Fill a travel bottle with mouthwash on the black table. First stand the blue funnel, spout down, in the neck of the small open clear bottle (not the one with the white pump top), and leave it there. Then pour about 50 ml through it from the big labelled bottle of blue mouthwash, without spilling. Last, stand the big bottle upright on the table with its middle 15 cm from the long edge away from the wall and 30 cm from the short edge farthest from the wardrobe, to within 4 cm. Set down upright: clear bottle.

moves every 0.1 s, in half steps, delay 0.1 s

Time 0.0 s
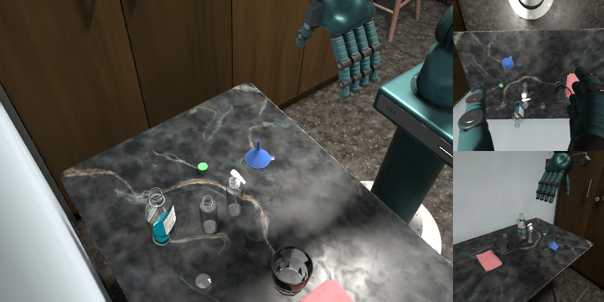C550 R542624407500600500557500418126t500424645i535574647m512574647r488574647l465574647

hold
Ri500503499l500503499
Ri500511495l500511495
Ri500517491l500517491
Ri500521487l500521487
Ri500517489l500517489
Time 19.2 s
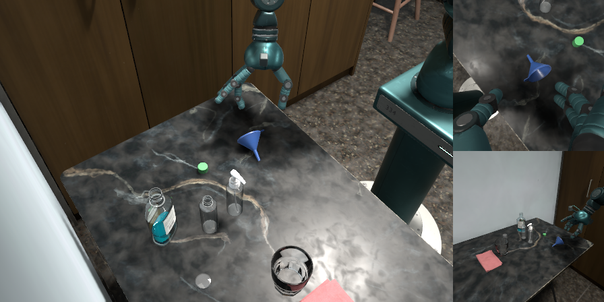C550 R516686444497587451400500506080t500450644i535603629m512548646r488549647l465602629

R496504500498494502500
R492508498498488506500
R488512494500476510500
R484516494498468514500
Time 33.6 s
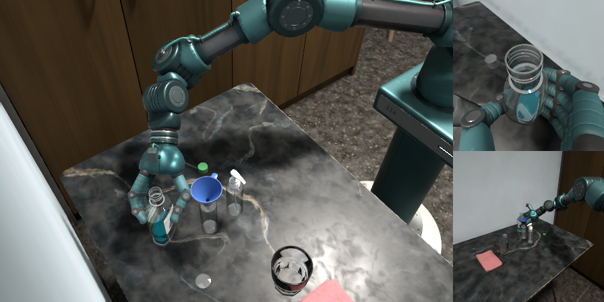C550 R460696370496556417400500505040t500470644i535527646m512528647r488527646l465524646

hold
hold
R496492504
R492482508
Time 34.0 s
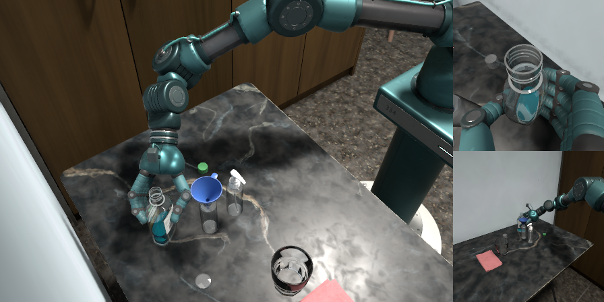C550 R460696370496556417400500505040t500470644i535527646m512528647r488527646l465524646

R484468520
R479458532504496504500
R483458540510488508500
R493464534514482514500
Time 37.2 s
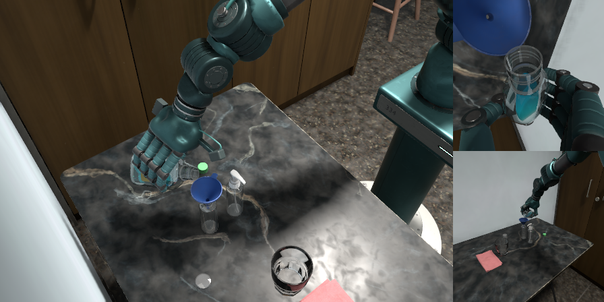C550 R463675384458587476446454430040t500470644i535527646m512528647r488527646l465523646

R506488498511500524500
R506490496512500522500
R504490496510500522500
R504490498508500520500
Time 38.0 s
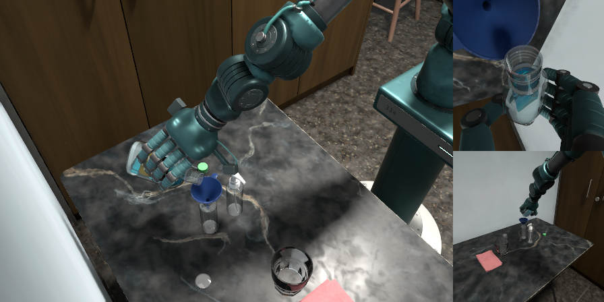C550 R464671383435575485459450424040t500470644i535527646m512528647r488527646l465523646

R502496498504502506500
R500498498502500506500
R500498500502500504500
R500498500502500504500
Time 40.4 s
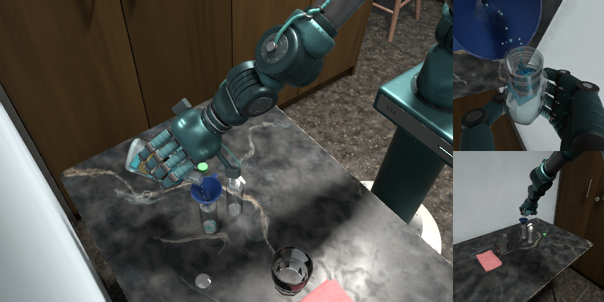C550 R464670383430571489462450422040t500470644i535527646m512528647r488527647l465523646

R500498500500500502500
R500498500502500504500
R502498500502500504500
R502498500502500504500
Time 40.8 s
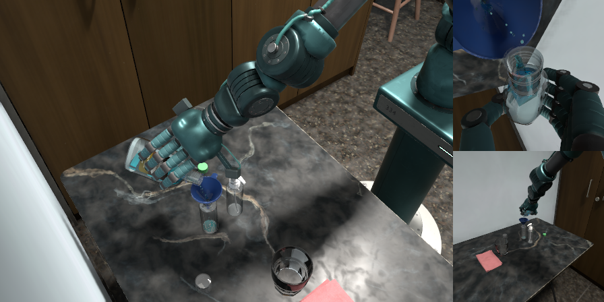C550 R464670383429569489463450422040t500470644i535527646m512528647r488527647l465523646

R500496500
R500496500502500502500
hold
R500500500500500502500
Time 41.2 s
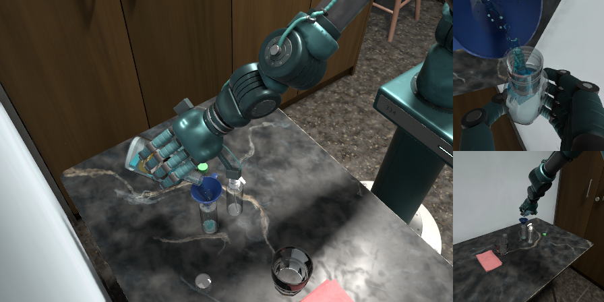C550 R464669383428568490464450421040t500470644i535527646m512528647r488527647l465523646

R500500500
hold
hold
hold
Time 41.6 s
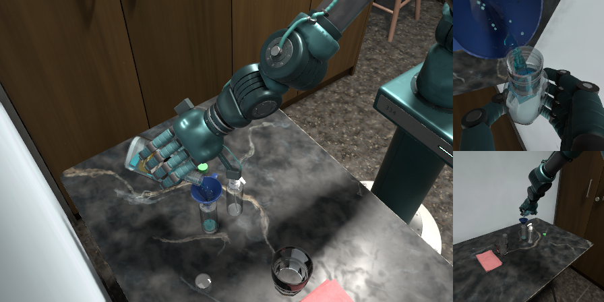C550 R464669383427568490464450421040t500470644i535527646m512528647r488527647l465523646

hold
hold
hold
hold
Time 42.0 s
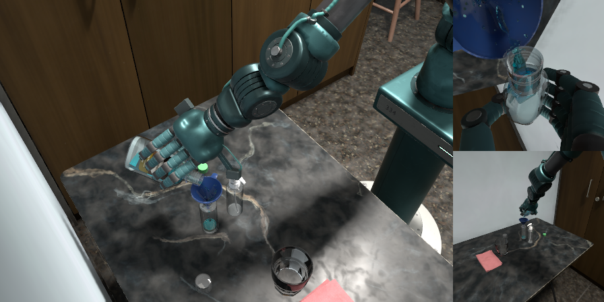C550 R464669383427568490464450421040t500470644i535527646m512528647r488527647l465523646

hold
hold
hold
hold
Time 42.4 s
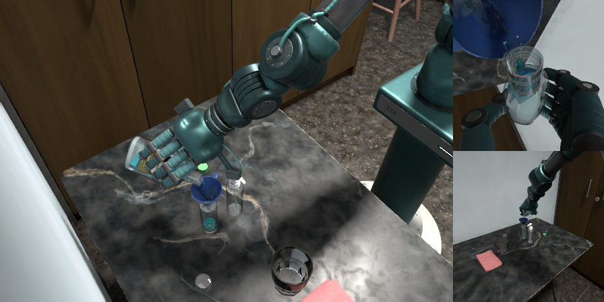C550 R464669383427568490464450421040t500470644i535527646m512528647r488527647l465523646

R500498500
R500498500502500502500
R502496500502500504500
R502498500502500504500
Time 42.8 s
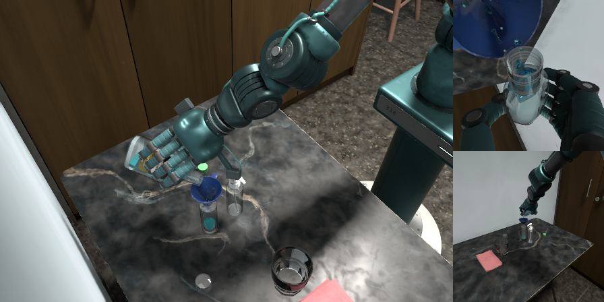C550 R464669383427567490465450421040t500470644i535527646m512528647r488527647l465523646

hold
R500498498502500502500
hold
R500498498500500502500
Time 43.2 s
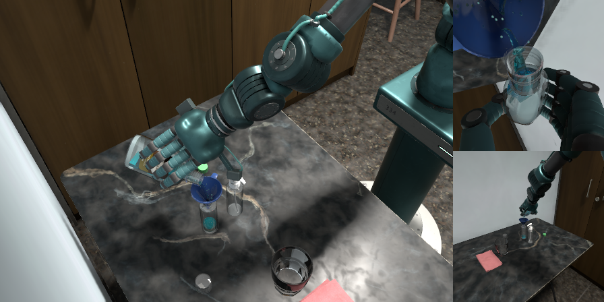C550 R464668383426566491466450420040t500470644i535527646m512528647r488527647l465523646

hold
hold
hold
hold
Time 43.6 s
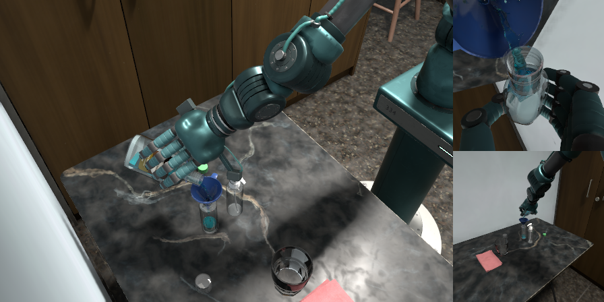C550 R464668383425566491466450420040t500470644i535527646m512528647r488527647l465523646

hold
hold
hold
hold
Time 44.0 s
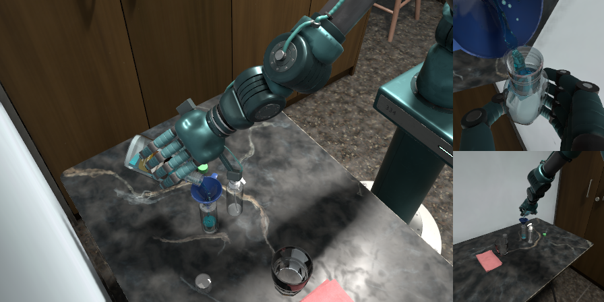C550 R464668383425566491466450420040t500470644i535527646m512528647r488527647l465523646

hold
hold
hold
hold
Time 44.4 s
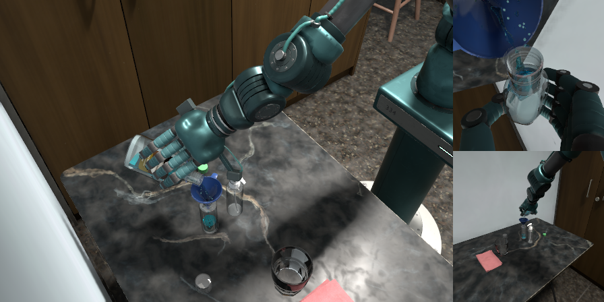C550 R464668383425566491466450420040t500470644i535527646m512528647r488527647l465523646

hold
hold
hold
hold
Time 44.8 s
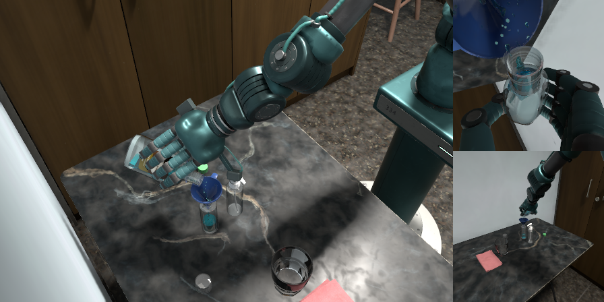C550 R464668383425566491466450420040t500470644i535527646m512528647r488527647l465523646

R502498500502500502500
hold
hold
R500498502500500502500
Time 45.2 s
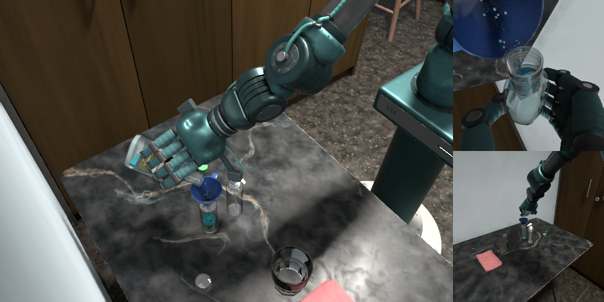C550 R464668383425565491466450420040t500470644i535527646m512528647r488527647l465523646

R500498500
R500498500
hold
hold
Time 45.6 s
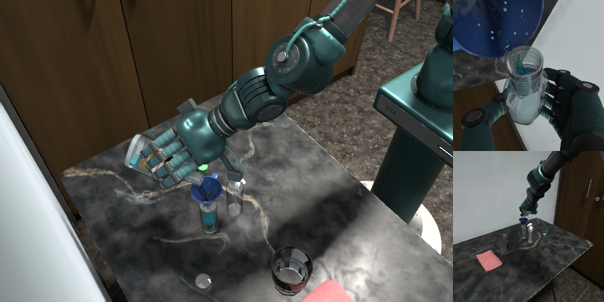C550 R464668383424565491467450420040t500470644i535527646m512528647r488527647l465523646

hold
hold
hold
hold
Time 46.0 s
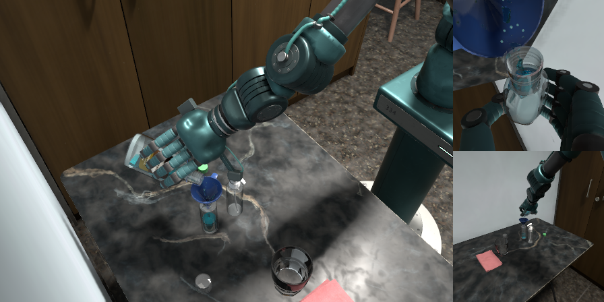C550 R464668383424564491467450420040t500470644i535527646m512528647r488527647l465523646

hold
hold
hold
hold
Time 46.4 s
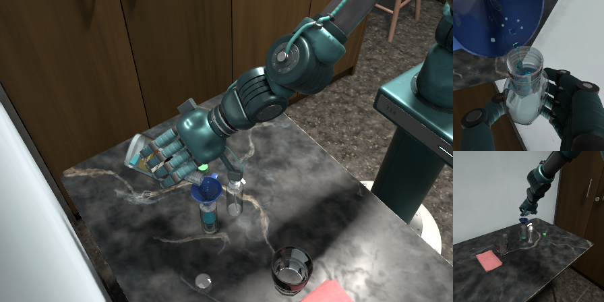C550 R464668383424564491467450420040t500470644i535527646m512528647r488527647l465523646

hold
hold
hold
R500498500502500502500
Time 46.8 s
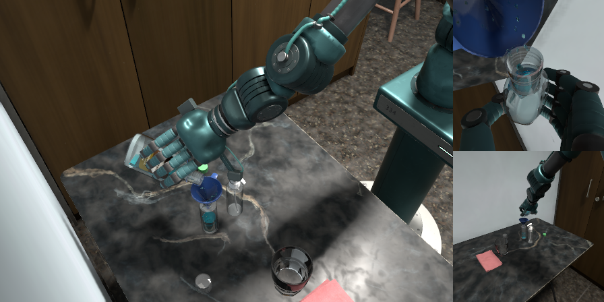C550 R464668383424564491467450420040t500470644i535527646m512528647r488527647l465523646

hold
hold
R500498500500500502500
hold
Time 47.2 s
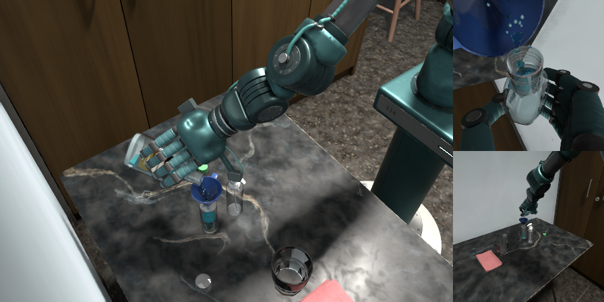C550 R464668383423564492468450420040t500470644i535527646m512528647r488527647l465523646

hold
hold
R502500500
hold
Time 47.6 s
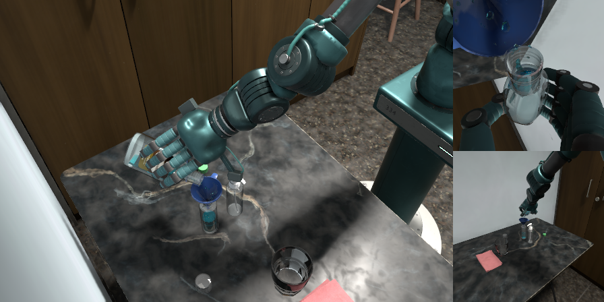C550 R464667383423563492468450420040t500470644i535527646m512528647r488527647l465523646

R500498500500500502500
hold
R500500500
hold
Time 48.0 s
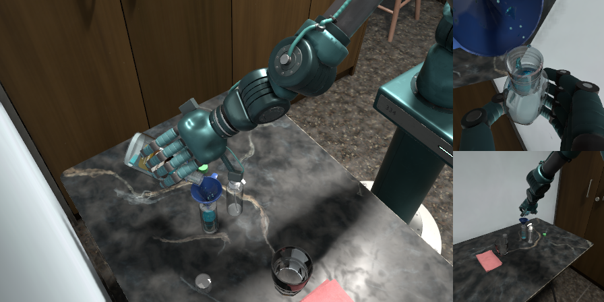C550 R464667383422563492468450420040t500470644i535527646m512528647r488527647l465523646

R502500500502500500500
hold
R500500500500500500500
R498504502496500494500
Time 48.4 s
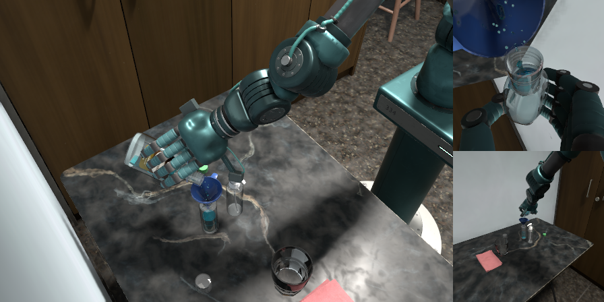C550 R465667383422563492468451419040t500470644i535527646m512528647r488527647l465523646

R496510502494500486500
R494512502490500480500
R494516502489500474500
R496516504487500470500
